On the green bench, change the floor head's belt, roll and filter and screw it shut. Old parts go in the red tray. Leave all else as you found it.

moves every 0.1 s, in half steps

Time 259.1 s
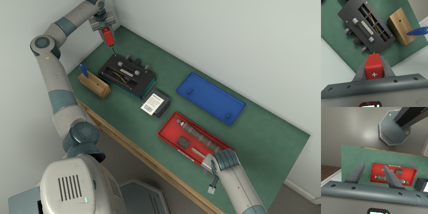C563 R537761298500600500422500562072e554675216 L409772494500600500408500460042e365699421

hold
hold
hold
L497498497
L499502499
L499506499
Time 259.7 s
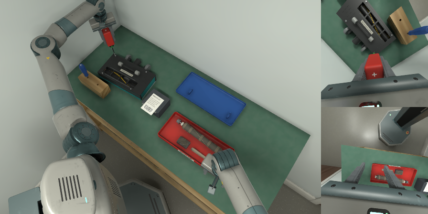C563 R537761298500600500422500562072e554675216 L409774494500600500408500460042e365699421

L500508497
L499510496
L499510496
hold
hold
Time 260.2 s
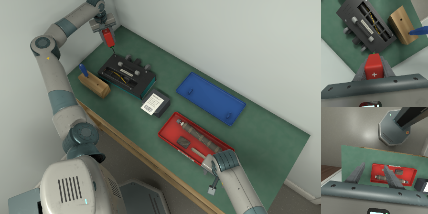C563 R537761297500600500422500562072e554675216 L409774494501600501408501460042e365699421

hold
hold
hold
hold
hold
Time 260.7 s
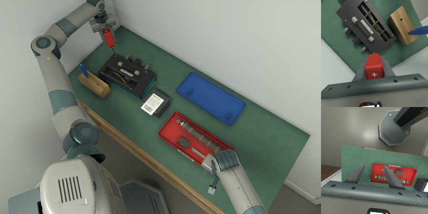C563 R537761297500600500422500562072e554675216 L409775494501600500408501460042e365700421

hold
hold
hold
hold
hold
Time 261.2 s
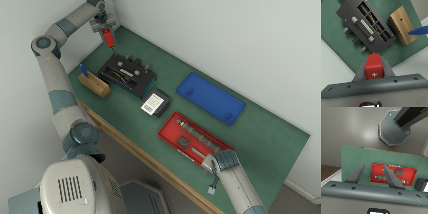C563 R537761297500600500422500562072e554675216 L409775494501600500408501460042e365700421

hold
hold
hold
hold
hold
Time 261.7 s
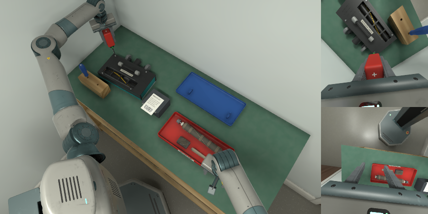C563 R537761297500600500422500562072e554675216 L409775494501600500408501460042e365700421

hold
hold
hold
L499506496
hold
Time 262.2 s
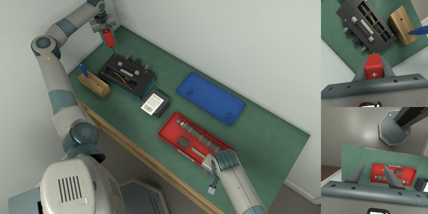C563 R537761297500600500422500562072e554675216 L409775494501600500408501460042e365700421

L499508496
hold
hold
L499506499
L499506499500502500500
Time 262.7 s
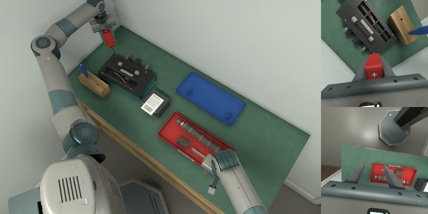C563 R537761297500600500422500562072e554675216 L409775494501600500408501460042e365700421

hold
L499508496
hold
L500506497
hold
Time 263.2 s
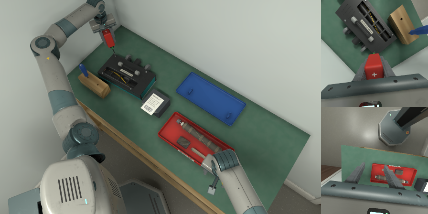C563 R537761297500600500422500562072e554675216 L409775494501600501408501461042e365699421

L499506499
hold
hold
hold
L500506497
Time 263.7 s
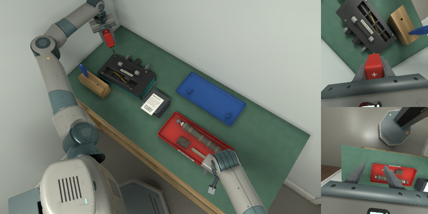C563 R537761297500600500422500562072e554675216 L409776494501600500408501460042e365699421

L500508497
L500508497500504503500
hold
L499496499500500500500
hold
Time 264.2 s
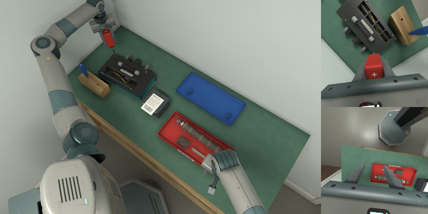C563 R537761297500600500422500562072e554675216 L409776494501600500409501459042e365700421

hold
hold
hold
L499496496501494499500
L499494496501488499500
